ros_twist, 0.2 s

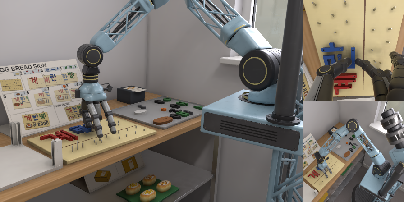R 645 235 55, 0 0 -100, -97 23 0, 8, tips 0 -17 176, 30 108 169, 0 14 178, -30 107 169. Camera -266 1140 490, 55 -80 -25, -82 -58 3

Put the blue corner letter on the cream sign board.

twist: {linear: {x: -0.010, y: -0.009, z: -0.017}, angular: {x: -0.06, y: -0.03, z: 0.06}}
gripper: {position: 0.000}
thumb: {thumb_x: 0.000, thumb_y: 0.000, thumb_z: 0.000}
index: {index_x: 0.000, index_y: 0.000, index_z: 0.000}
middle: {middle_x: 0.000, middle_y: 0.000, middle_z: 0.000}
ring: {ring_x: 0.000, ring_y: 0.000, ring_z: 0.000}
